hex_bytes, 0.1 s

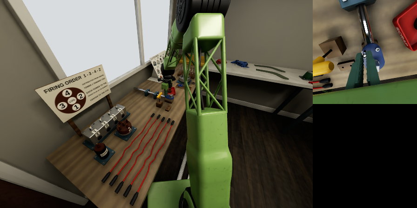R 85 537 766, 0 100 1, 46 -1 89, 9. Base. Head -4 40. Camera 605, 0 64 77, 100 0 0

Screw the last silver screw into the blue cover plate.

7F880382C800800800F0B800800800800800
